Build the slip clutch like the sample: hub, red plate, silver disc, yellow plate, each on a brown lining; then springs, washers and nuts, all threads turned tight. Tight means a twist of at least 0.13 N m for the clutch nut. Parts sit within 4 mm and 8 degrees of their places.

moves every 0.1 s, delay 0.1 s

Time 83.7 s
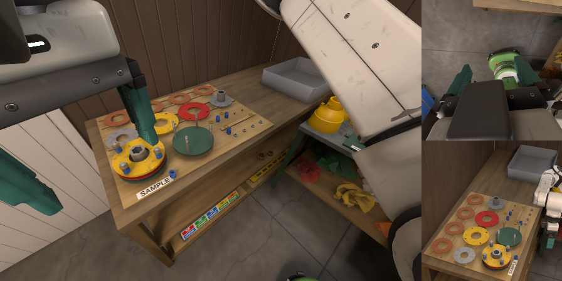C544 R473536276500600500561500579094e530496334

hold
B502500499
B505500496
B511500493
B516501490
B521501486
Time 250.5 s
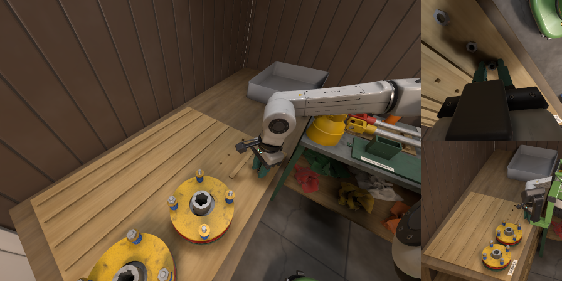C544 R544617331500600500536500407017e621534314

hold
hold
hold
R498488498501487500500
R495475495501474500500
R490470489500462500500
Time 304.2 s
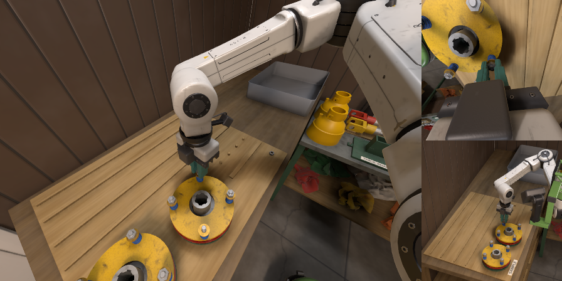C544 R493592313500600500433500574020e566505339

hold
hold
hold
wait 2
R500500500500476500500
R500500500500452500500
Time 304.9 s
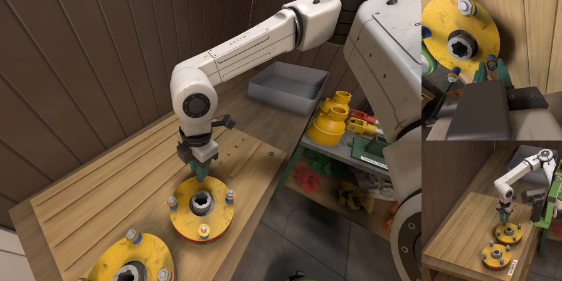C544 R493592313500600500425500566025e566506339

R500500500500441500500
R501500500500440500500
R500500499500440500500
R500500500500440500500
R500500500500440500500
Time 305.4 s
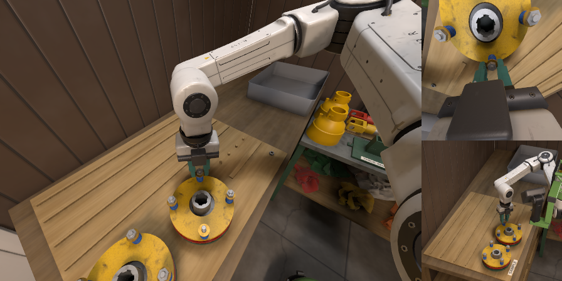C544 R493592313500600500406500465025e567510340

R500499500500440500500
R500499500500440500500
R500500500500440500500
R500500500500440500500
R500500499500440500500
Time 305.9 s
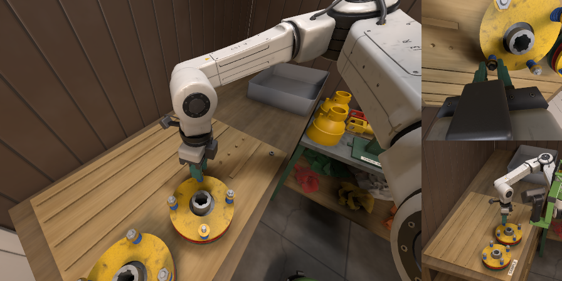C544 R493592313500600500499500400025e568513341

R500500500500440500500
R500500500500440500500
R500499500500440500500
R501499500500440500500
R501500500500440500500
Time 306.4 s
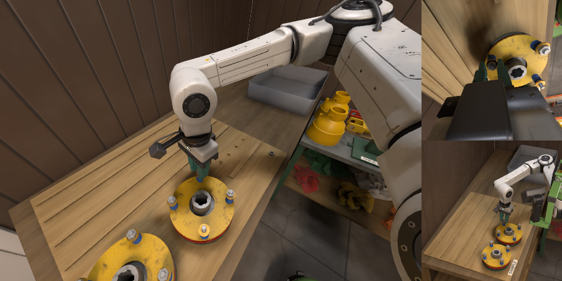C544 R493592313500600500588500453025e568516341

R500500500500440500500
R500500500500440500500
R500499500500440500500
R500499499500440500500
R500500499500439500500
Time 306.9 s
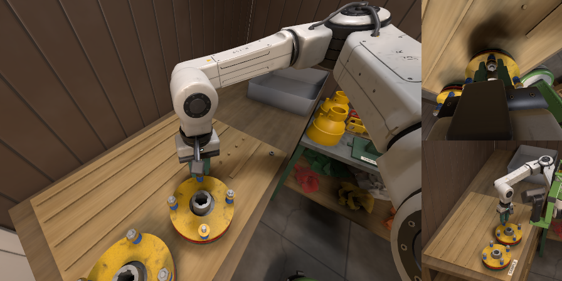C544 R493592313500600500583500556025e569518341

R500500500500439500500
R500500500500444500475
R500500500500465500500
R500500500500486500500
hold
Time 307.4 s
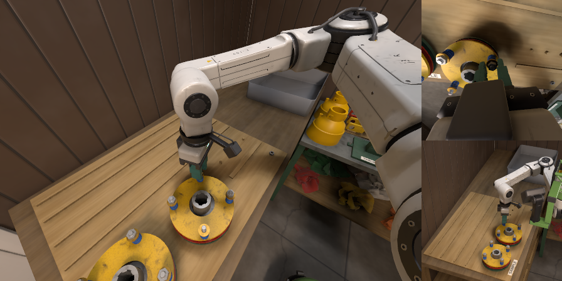C544 R493592313500600500531500595017e569520342

hold
hold
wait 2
R500499500500524500500
R500499500500549500500
R500500500500560500500e499500500
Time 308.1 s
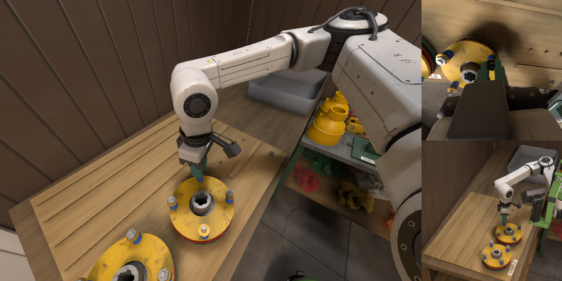C544 R493592313500600500561500579016e569519341

R500500500500560500500
R500500500500560500500
R500500500500560500500
R500500500500560500500
R500500500500560500500
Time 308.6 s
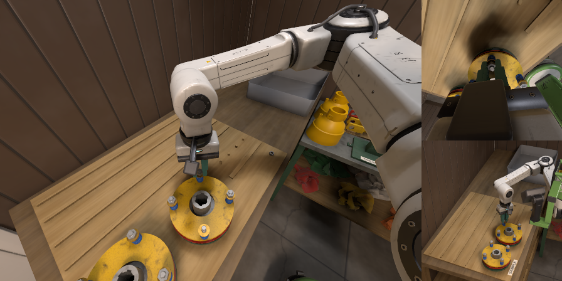C544 R493593313500600500598500483016e569518341

R500500500500560500500
R500500500500560500500
R500499500500560500500
R500499500500560500500
R500499500500560500500
